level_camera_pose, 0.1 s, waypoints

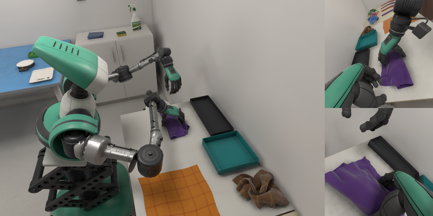R 10 784 853, 0 100 0, 92 0 39, 91, tips 15 -6 125, 21 99 125, 4 100 125, -13 100 121, -28 100 105. L 6 682 1011, -13 99 -4, -55 -4 83, 23, tips 15 -28 124, 21 -66 125, 4 -66 125, -13 -67 121, -27 -69 110. Base. Camera 802, -3 63 78, 100 5 0
R502696463500600500592500539091t500500500i500500500m500500500r500500500l500500500 L502671503487599496445496583023t500500500i500500500m500500500r500500500l500500500 B500500500

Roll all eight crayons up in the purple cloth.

R502696463500600500592500539082t500508502i500496501m500497501r500494500l500495502 Li500501500m500501500
